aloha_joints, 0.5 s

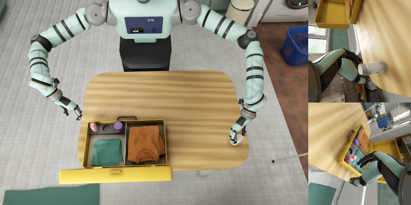R joints 48 73 -22 95 117 -80 -32, 564 -333 139, 30 -13 -94, 30 95 -3, 43, tips 12 12 104, 18 67 105, 3 67 105. L joints 68 76 -66 70 123 -37 -65, 664 439 75, 46 28 -84, -53 85 0, 47, tips 13 -10 104, 18 -69 105, 3 -70 105. Torso joints 190. Base. Camera 937 28 981, -46 2 -89, 2 100 1
[1.178, 1.331, -1.144, 1.217, 2.146, -0.639, -1.133, 0.58, 0.013, -0.010, 0.104, 0.018, -0.069, 0.105, 0.003, -0.070, 0.105, 0.829, 1.273, -0.378, 1.656, 2.049, -1.394, -0.560, 0.53, 0.012, 0.012, 0.104, 0.018, 0.067, 0.105, 0.003, 0.067, 0.105, 0.190, 0.000, 0.000, 0.000]

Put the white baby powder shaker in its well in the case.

[1.172, 1.335, -1.139, 1.218, 2.149, -0.638, -1.140, 0.47, 0.013, -0.018, 0.104, 0.018, -0.064, 0.106, 0.003, -0.066, 0.105, 0.829, 1.272, -0.378, 1.655, 2.049, -1.394, -0.560, 0.53, 0.012, 0.012, 0.104, 0.018, 0.067, 0.105, 0.003, 0.067, 0.105, 0.190, 0.000, 0.000, 0.000]
